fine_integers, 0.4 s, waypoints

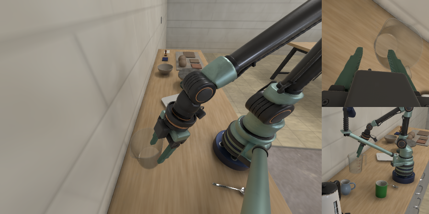R 165 318 1079, 16 31 -94, 96 -29 7, 50. Camera 43 407 1411, 55 -47 -69, -65 -76 0
16519,31791,107872,-23553,-17780,-4776,5000

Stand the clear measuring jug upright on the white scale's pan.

17278,33545,101715,-23571,-17773,-4789,5000
